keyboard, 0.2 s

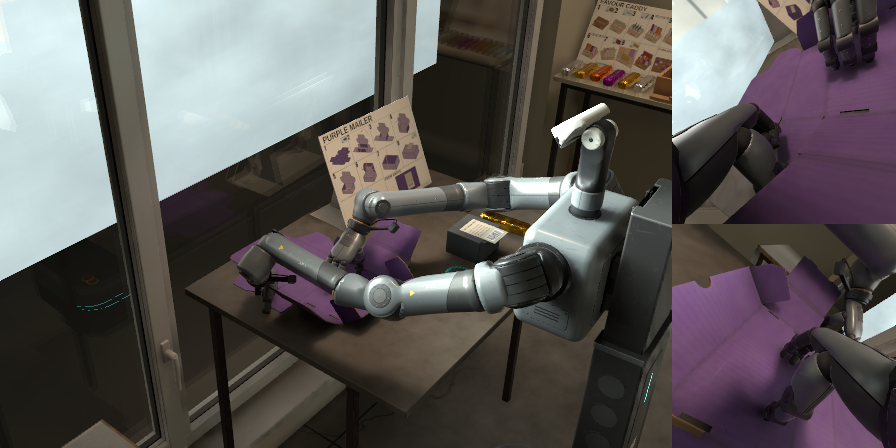R 28 1245 1728, -2 100 0, -67 -1 -74, 74, tips 15 0 123, 28 91 125, 6 89 124, -17 92 121. L -177 1264 1652, -1 100 1, -3 1 -100, 11, tips 17 -15 108, 25 -42 64, 6 -44 75, -13 -40 67. Camera 1263, 0 53 85, 100 0 0

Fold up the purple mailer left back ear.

R> x2 L> d5 r1 w6
